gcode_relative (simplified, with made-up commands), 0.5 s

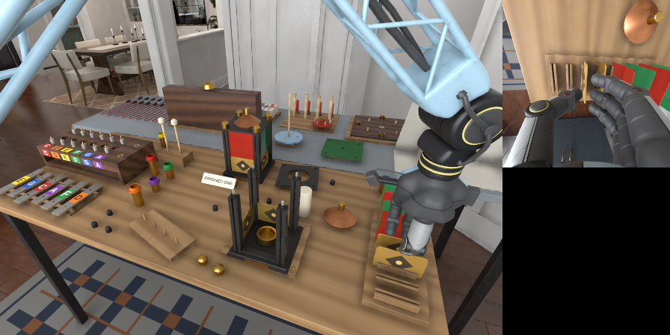R 551 -546 121, 11 -1 -99, 98 -16 11, 13, tips 0 -19 176, 30 17 178, 0 17 178, -30 17 178. Base. Camera 99 -362 541, 81 25 -53, 27 -96 -4

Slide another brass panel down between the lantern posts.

G91 G1 X1.4 Y-1.5 Z-11.8 A-0.1 B0.2 C0.2 S12.1
